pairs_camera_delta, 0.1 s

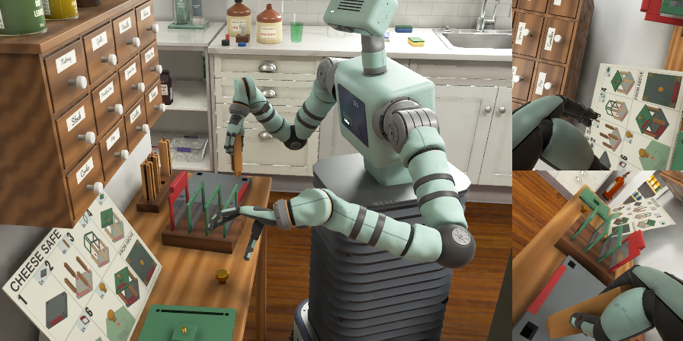R -68 -66 1683, -1 89 45, -43 41 -81, 17, tips 25 26 103, 12 58 105, 3 53 104. L -56 152 1117, -63 77 4, 76 63 -14, 81, tips 13 10 103, 18 -89 104, 3 -90 105. Base. Camera 1583, 0 -89 -45

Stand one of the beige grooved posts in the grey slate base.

R: position x=+26 y=+5 z=+5 rotation rx=-0.2 ry=-7.2 rz=-4.5 grip=-14 thumb thumb_x=-10 thumb_y=+35 thumb_z=-19 index index_x=+5 index_y=-26 index_z=-11 middle middle_x=+1 middle_y=-8 middle_z=-4 | L: position x=+0 y=+0 z=+0 thumb thumb_x=+0 thumb_y=+0 thumb_z=+0 index index_x=+0 index_y=+0 index_z=+0 middle middle_x=+0 middle_y=+0 middle_z=+0 | base forward=+0 left=+0 turn_left=+0.0
